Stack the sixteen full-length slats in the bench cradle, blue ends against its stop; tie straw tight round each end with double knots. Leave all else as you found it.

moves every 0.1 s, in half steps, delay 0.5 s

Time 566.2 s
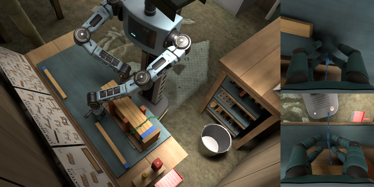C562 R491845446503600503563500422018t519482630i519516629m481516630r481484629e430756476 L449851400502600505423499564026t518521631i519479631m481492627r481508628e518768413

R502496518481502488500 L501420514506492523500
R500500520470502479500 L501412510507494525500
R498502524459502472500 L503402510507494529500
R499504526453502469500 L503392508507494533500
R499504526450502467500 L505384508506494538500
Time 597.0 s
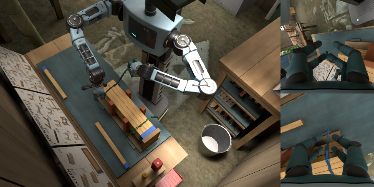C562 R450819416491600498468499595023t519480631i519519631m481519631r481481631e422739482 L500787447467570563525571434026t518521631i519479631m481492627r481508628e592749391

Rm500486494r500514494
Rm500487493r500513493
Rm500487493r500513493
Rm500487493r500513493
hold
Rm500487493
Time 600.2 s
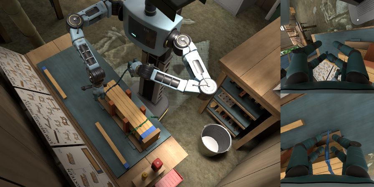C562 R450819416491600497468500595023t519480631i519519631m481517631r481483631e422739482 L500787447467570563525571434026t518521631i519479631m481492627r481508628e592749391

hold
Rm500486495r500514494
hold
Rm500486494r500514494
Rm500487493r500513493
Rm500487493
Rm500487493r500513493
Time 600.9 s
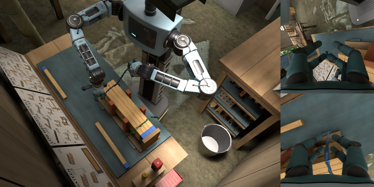C562 R450820416491600497468500595023t519480631i519519631m481517631r481483631e422740482 L500787447467570563525571434026t518521631i519479631m481492627r481508628e592749391

Rm500487493
hold
Rr500513493
hold
hold
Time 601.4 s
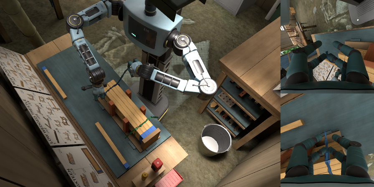C562 R450820416491600497468500595023t519480631i519519631m481508628r481492628e422740482 L500787447467570563525571434026t518521631i519479631m481492627r481508628e592749391

R498488500e500490502 L498502502498500498500
R496476498e500484500 L498504502e490498497
R494460497e500478502 L496510502496502496500e487496493
R491450495 L494516501496504496500
R489452491 L492522501493504495500
R485460488498502500500 L490526499493504493500
R478472486494502505500 L490528501493504491500
R470480483489504511500 L488530499491504491500
R462482480484506518500 L488532501491504489500
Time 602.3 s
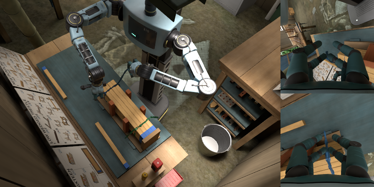C562 R449816416491600497468500595023t519480631i519519631m481508628r481492628e422738483 L500788447468571562525570433026t518521631i519479631m481492627r481508628e591749390

R458484478480508524500 L488532499491504491500
R455486476477508527500 L490532499491504491500
R453488477475508529500 L490530499491504491500
R455488476475508529500e504482500 L492526501491504491500
R460490480475508527500e506482497 L492522501493504493500
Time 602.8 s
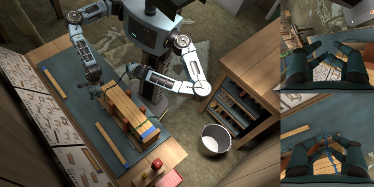C562 R445809412488599494469502595023t519480631i519519631m481508628r481492628e421734483 L498794447474576560527565429026t518521631i519479631m481492627r481508628e585750389

R468492485480508522500 L494516501
R477494490486506518500 L496512500496502496500
R487496495491504511500
R494498499
hold
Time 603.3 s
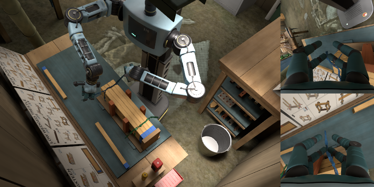C562 R435807407469593480473512596023t519480631i519519631m481508628r481492628e421731484 L496800446481580556529560425026t518521631i519479631m481492627r481508628e578752387

L500500504
hold
hold
hold
hold
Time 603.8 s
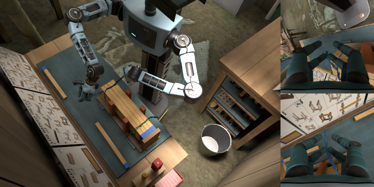C562 R431806405460588474475517595023t519480631i519519631m481508628r481492628e422729484 L495803446483582555529557423026t518521631i519479631m481492627r481508628e575752387

R501496510500504498500 L502498496498506500500
R500494520502510498500 L505494489496516498500
R502490536504518496500 L508492477490528497500
R501488550505526493500 L513490469483540496500
R503484564505534491500 L514486458479552494500
R503484572505540489500 L513484454475560494500
R506484578505544489500 L509484453474564497500
R508486580505546487500 L505486455474564499500
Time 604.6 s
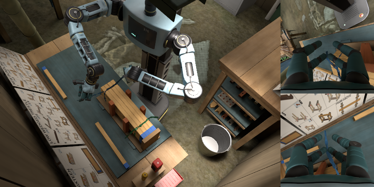C562 R431806406460588474477517596023t519480631i519519631m481508628r481492628e422729484 L495802445485582555527557422026t518521631i519479631m481492627r481508628e575752387

R512488577503544486500 L499486456472562503500
R514490573498544484500 L494486456470562505500
R518494573496548482500e478496540 L485486455469566509500
R522496574496550480500e478498542 L477488454467568511500
R526498578496554478500e477502547 L471488451469572513500
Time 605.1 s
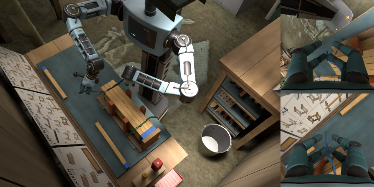C562 R432803418461591486500516599023t519480631i519519631m481508628r481492628e419727489 L498800436504589545499545411026t518521631i519479631m481492627r481508628e568749386

R528500578494556477500e475506553 L467490449471574515500
R530500573493554475500e475510555 L463492452477574514500
R531500567494550477500e477510555 L459494456486574516500
R532500557496544478500e483508546 L454498461494576517500
R533500547496536480500 L446500465502580518500
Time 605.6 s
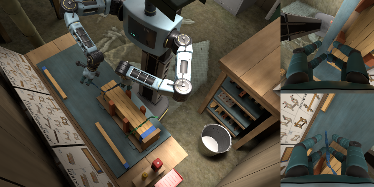C562 R434802432468595496532515593023t519480631i519519631m481508628r481492628e414726497 L497798427515596522458527413026t518521631i519479631m481492627r481508628e559744386

R532498535494526484500 L439504472506584521500
R531498527491518489500m500487493 L433504479510588523500
R530500521485514491500 L430506485512588523500
R528500515481510494500 L431506493512586521500
R527500511479508494500 L436506501512580515500e457510512
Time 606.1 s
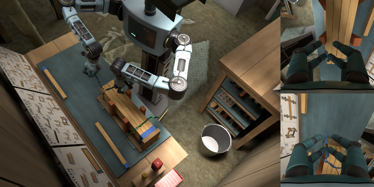C562 R440802446482598499565512575023t519480631i519519631m481508628r481492628e409727508 L489797417511599502418510443026t518521631i519479631m481492627r481508628e554742387

R527498509479508496500 L441508508511576509500e451504515
R529496505484508498500 L443510516514572501500e436504523
R528494501488508499500 L446516524519570492500e415514535
R528486495492508501500 L449518527522568484500
R529480491496506502500 L453520529524562479500
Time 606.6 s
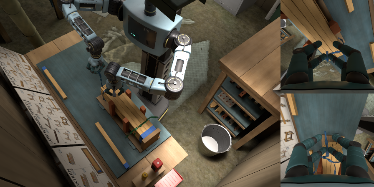C562 R446802451490599494576512564023t519480631i519519631m481508628r481492628e408728514 L475798412500600507400500499026t518521631i519479631m481492627r481508628e549744388

R533472487501506506500 L462520526522550482500
R534464482503506510500 L472518521518536484500
R538460478503508512500 L483514514513522489500
R542462476503508514500 L493512509507508493500
R545468471502508518500 L498508504504500498500
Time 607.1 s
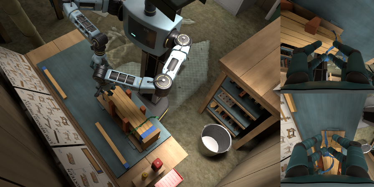C562 R452801452490598483579518558023t519480631i519519631m481508628r481492628e407729516 L464800415508598517412498548026t518521631i519479631m481492627r481508628e535746393

R551474469500508524500 L502508502504494498500
R554478462497508530500e574460400 L502506500502492498500
R558482460494510537500 L502506498502492500500
R560486460490510537500 L502504500502492500500
R558488460485510534500 L502504500
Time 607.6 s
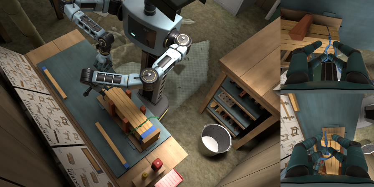C562 R458794448482597486581523554023t519480631i519519631m481508628r481492628e413722502 L458804419524594526427500568026t518521631i519479631m481492627r481508628e521749403

R548496463484510524500
R539502466485510512500 L498502500
R529512471484512502500 L496502500498500502500
R523518471481514496500 L494502499496502502500
R519524472481516492500 L494502499
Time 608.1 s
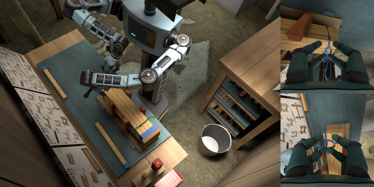C562 R467790440463592486578539549023t519480631i519519631m481508628r481492628e426716485 L458805419524593528424500565026t518521631i519479631m481492627r481508628e521750403

R517528472483518488500 L494500497496504502500
R517532472485516488500 L494500497
R515532472487514487500 L494500497498504502500
R513530471489508489500 L494500499
R513526467493504491500 L496498498498502502500
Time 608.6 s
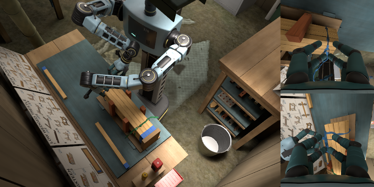C562 R475791433453586480577551538023t519480631i519519631m481508628r481492628e437716475 L457806418523593529423500564026t518521631i519479631m481492627r481508628e521750403

R514520462499500492500 L496498498
R516518456505496493500 L498498496
R513516454507492493500 L498500496500500498500
R512516457509490493500 L498500496502500498500
R507516469507488493500 L498500496504500498500
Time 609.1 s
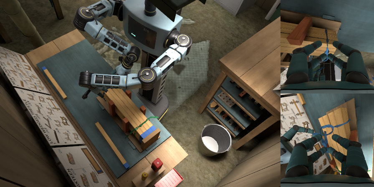C562 R478797427457587476584548524023t519480631i519519631m481508628r481492628e439720472 L455806417523594527424500566026t518521631i519479631m481492627r481508628e519750404

R502518482505486493500 L498500496504500498500
R501522494501482494500
R500524500497478492500
R498524504493478491500e473504515 L502498502
R497522506493478491500
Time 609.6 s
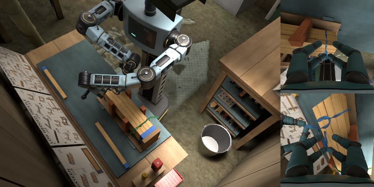C562 R481801418462590478586543528023t519480631i519519631m481508628r481492628e441725469 L454806416523594526425500566026t518521631i519479631m481492627r481508628e518749406

R497520508493480493500
R497518510493482495500
R499514510494486497500
R499510508494490497500
R501506506496494498500
